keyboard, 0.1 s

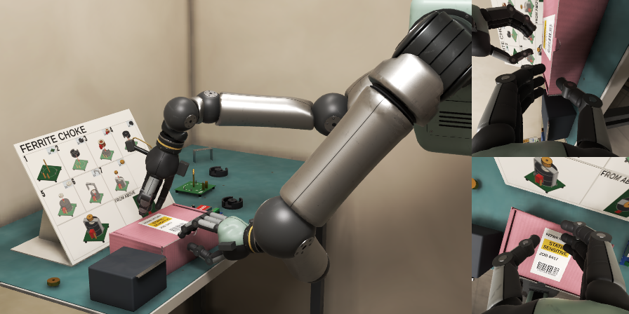R -206 572 1556, -36 93 7, 15 -1 99, 34, tips 0 -27 145, 23 25 147, 0 25 147, -23 30 148. L -95 612 1444, -85 21 48, 18 98 -10, 18, tips 0 19 145, 23 -17 146, 0 -17 147, -23 -17 147. Base. Camera 1530, 0 28 96, 100 0 0

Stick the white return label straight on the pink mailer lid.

R> d16 r8 w6 j1 z21 thumb 0 -3 0 index 0 3 0 middle 0 3 0 ring 0 2 -1 L> a5 r11 s14 i1 q1 l2 z18 thumb 0 3 0 index 0 -3 0 middle 0 -3 0 ring 0 -4 0
